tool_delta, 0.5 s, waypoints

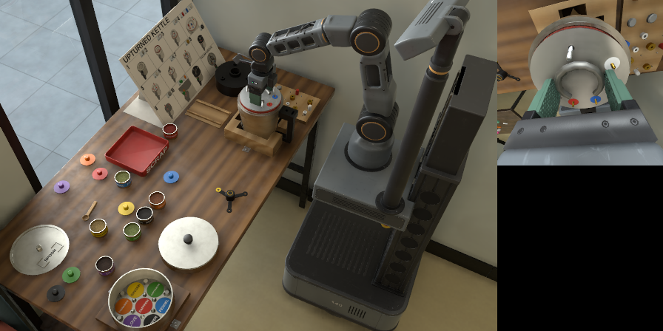R 45 1231 1290, 0 100 0, 48 0 88, 71. Base. Camera 1420, 0 78 62, 100 0 0

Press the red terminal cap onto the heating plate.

R500500497500500500515 B500500500
